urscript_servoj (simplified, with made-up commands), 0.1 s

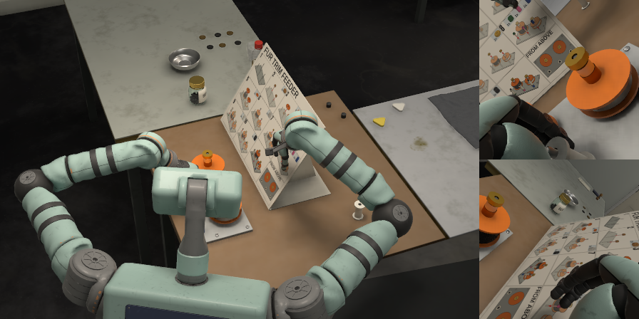R joints 109 66 -44 105 113 -107 74, 614 -130 168, 0 1 -100, 92 40 0, 41, tips 13 12 104, 17 66 106, 3 66 105. L joints 101 72 -56 117 108 -75 41, 566 105 63, 0 0 -100, -63 78 0, 12, tips 13 -26 105, 18 -50 106, 4 -50 105. Torso joints 42. Base. Camera -739 -252 1428, 72 12 -68, 17 -99 0
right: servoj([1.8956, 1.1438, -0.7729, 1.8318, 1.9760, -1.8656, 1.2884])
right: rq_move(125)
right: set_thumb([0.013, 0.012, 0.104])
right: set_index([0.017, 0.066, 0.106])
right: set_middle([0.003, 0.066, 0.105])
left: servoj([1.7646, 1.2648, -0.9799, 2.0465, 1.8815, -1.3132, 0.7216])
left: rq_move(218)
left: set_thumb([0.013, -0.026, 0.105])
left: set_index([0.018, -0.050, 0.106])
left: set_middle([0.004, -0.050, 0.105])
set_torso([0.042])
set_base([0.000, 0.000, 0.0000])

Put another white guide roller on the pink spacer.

right: set_middle([0.003, 0.065, 0.105])
left: servoj([1.7652, 1.2636, -0.9805, 2.0459, 1.8819, -1.3141, 0.7222])
left: rq_move(255)
left: set_thumb([0.014, -0.039, 0.101])
left: set_index([0.017, -0.041, 0.102])
left: set_middle([0.004, -0.047, 0.103])
set_base([0.000, 0.000, -0.0003])
